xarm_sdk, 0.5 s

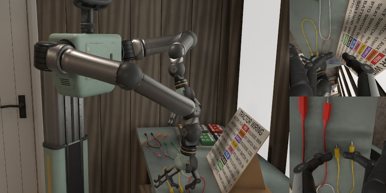R 557 -10 16, -10 -8 -99, -80 -59 13, 22, tips 0 -21 129, 23 103 129, 0 19 131, -23 102 129. L 482 213 241, 38 -2 -93, 73 62 28, 20, tips 0 20 145, 23 -101 131, 0 -18 146, -23 -96 135. Base. Camera 1089 -1051 606, -55 81 -19, 82 57 1
right.set_servo_cartesian([556.6, -9.8, 15.8, 172.3, -0.4, -53.7])
right.set_gripper_position(147)
right.move_thumb(0.0, -20.8, 129.4)
right.move_index(23.0, 102.5, 128.9)
right.move_middle(0.0, 18.7, 130.8)
right.move_ring(-23.0, 102.2, 129.3)
left.set_servo_cartesian([482.5, 212.7, 241.1, 163.0, 14.4, 125.9])
left.set_gripper_position(136)
left.move_thumb(0.0, 19.9, 145.1)
left.move_index(23.0, -100.7, 131.0)
left.move_middle(0.0, -18.0, 146.2)
left.move_ring(-23.0, -95.9, 134.9)
base.move(0.0, 0.0, 0.0)

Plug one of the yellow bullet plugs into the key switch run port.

right.set_servo_cartesian([556.3, -9.2, -0.8, 172.4, -0.9, -53.6])
right.set_gripper_position(150)
right.move_thumb(0.0, -20.7, 129.4)
right.move_index(23.0, 102.6, 128.8)
right.move_middle(0.0, 18.8, 130.8)
right.move_ring(-23.0, 102.0, 129.3)
left.set_servo_cartesian([482.1, 212.0, 241.6, 163.0, 14.3, 125.8])
left.move_thumb(0.0, 19.4, 144.6)
left.move_index(23.0, -103.5, 128.2)
left.move_middle(0.0, -18.1, 146.1)
left.move_ring(-23.0, -99.7, 131.4)
base.move(0.0, -0.1, 0.0)
